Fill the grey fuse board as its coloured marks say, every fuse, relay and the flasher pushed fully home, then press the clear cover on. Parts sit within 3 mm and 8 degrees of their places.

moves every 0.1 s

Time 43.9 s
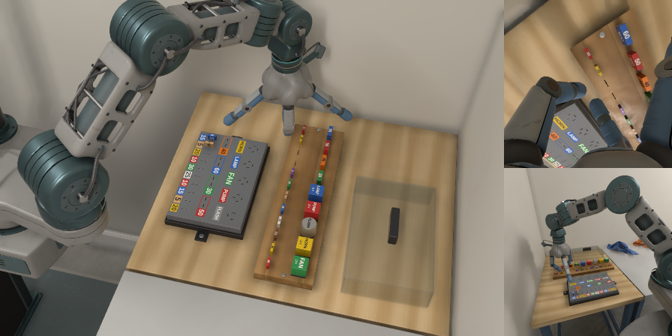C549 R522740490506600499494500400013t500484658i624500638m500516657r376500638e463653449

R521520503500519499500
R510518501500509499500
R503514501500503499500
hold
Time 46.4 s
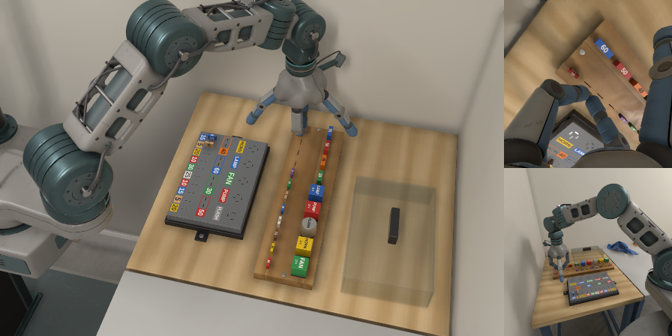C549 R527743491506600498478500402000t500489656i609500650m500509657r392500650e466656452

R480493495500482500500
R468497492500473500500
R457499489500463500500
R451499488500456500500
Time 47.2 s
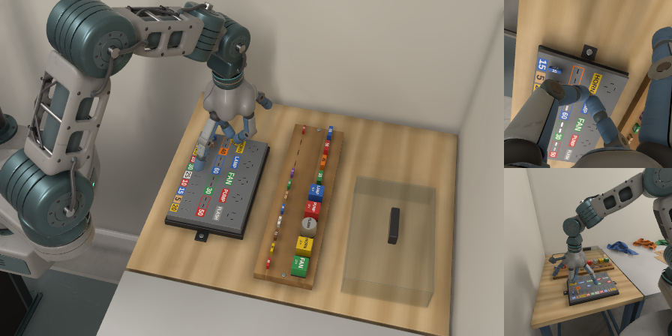C549 R489741482505600506581499441000t500489656i608500651m500509657r393500650e443642434

R458501490499463501500
R468502493499471501500
R481504496500482501500
R491504498500492501500
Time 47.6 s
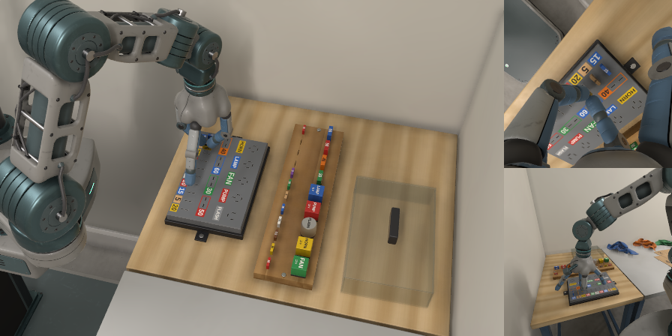C549 R477742479502600507597499475000t500489656i608500651m500509657r393500650e435639429

R497503499500497501500
hold
hold
hold
R501500500
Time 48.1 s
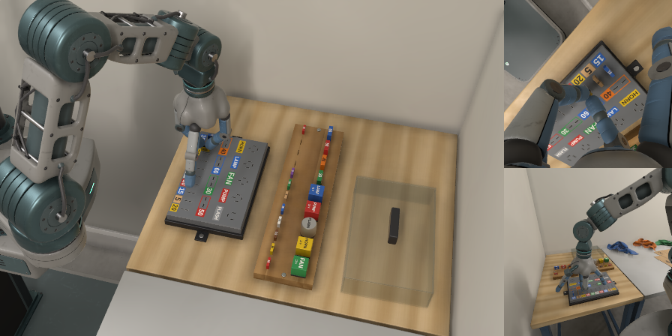C549 R476743479502600507597500476000t500489656i608500651m500509657r393500650e435639429

R502501500
hold
R501502500
R500504499
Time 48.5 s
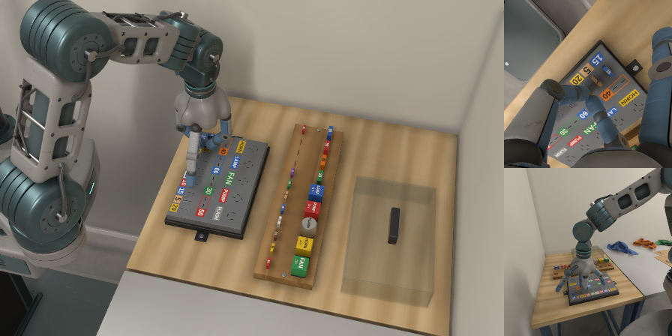C549 R477743479502600507597500476000t500489656i608500651m500509657r393500650e436639429

R500506499
R500508500
R500511500
R500513499
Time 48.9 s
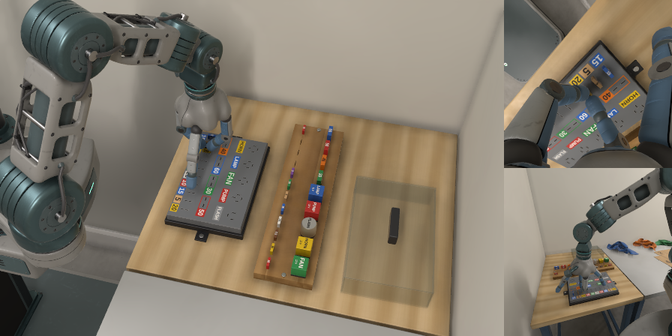C549 R477744479502600507597500476000t500489656i608500651m500508656r393500650e436639430

R500514499
R500514498
R500511499
hold
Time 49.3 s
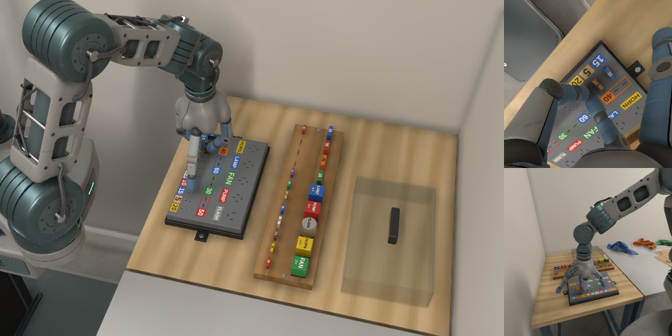C549 R477745479502600507597500476000t500489656i608500651m500508656r393500650e437640430

hold
R500505499t500502500i501500499m500497499r499500500
R500500499t500499501i507500495m500501500r493500496
R500499499t500496501i514500490m500506501r486500490
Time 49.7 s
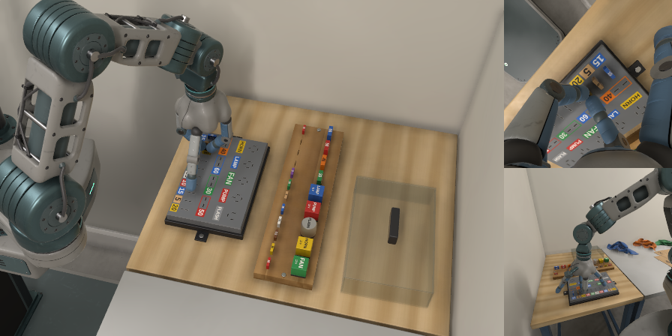C549 R477745479501600507597500476000t500489656i609500649m500508656r391500649e437640430

R500499500t500495501i515500489m500508501r485500489
R500499500t500495501
R500498500
R500497500t500499500
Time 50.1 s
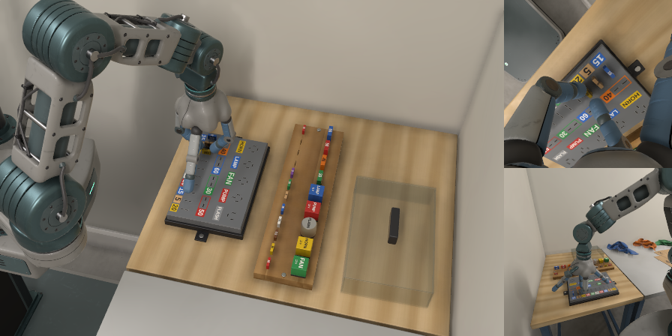C549 R477745479501600507597500476013t500484657i623500639m500516657r376500639e436639430

R500496500
R501494500500501500500
R503494501500503500500
R511496505500510500500
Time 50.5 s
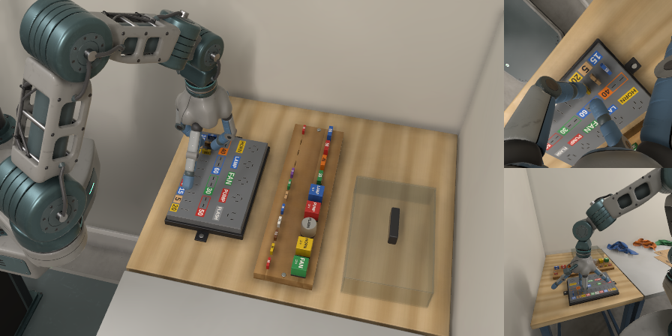C549 R478742479502600507596500472014t500483657i624500638m500516657r376500638e436639429

R522498509500519500500
R535500514500530500500
R546500517500539500500
R554500521500546500500
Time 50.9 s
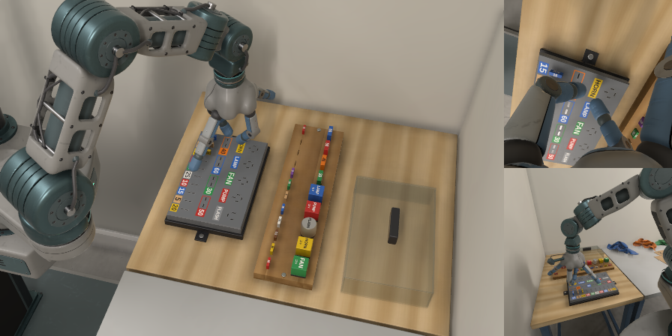C549 R494742486504600505572501431014t500483657i624500638m500516657r376500638e444643436

R558500522500550500500
R558501522500551499500
R556501522500549499500
R550501520500543499500e531526529
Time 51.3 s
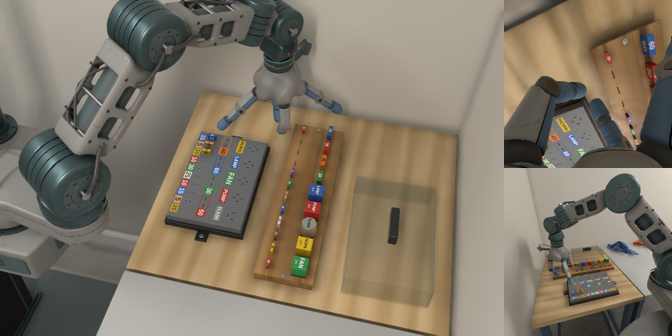C549 R516742494505600501516500401014t500483657i624500638m500516657r376500638e460652450

R542503516500536499500e527524526
R528508510500524499500e518518518
R516512507500513499500e512515512
R506512503500506498500
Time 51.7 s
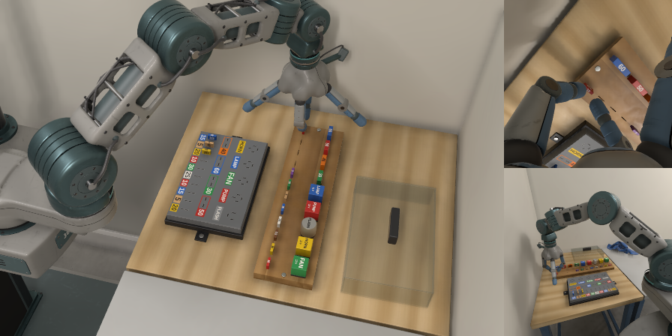C549 R529746499505600498476500403014t500483657i624500638m500516657r376500638e469661458

R502510500
R499506499
hold
R500500500
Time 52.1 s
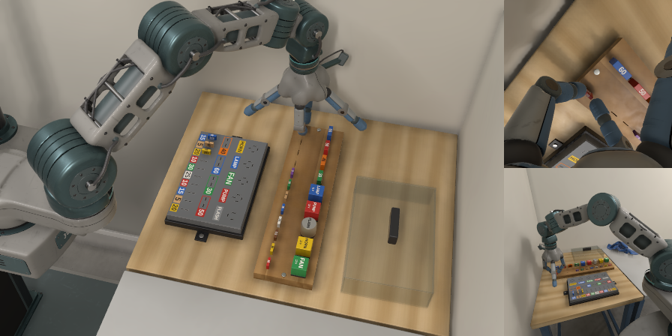C549 R529748499507600499476500403014t500483657i624500638m500516657r376500638e469661459

hold
Rt500505500m500495500
hold
Rt500505500
Rt500505500m500495500
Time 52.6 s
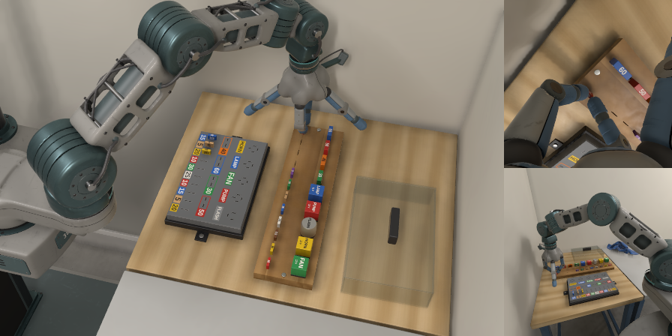C549 R529748499507600499476500403004t500489657i624500638m500512657r376500638e469661459

Rt500505500m500495500
Rt500505500m500495500
Rt500501499m500498499
Rt500504497i498500502m500494496r502500502
Ri495500504r505500505
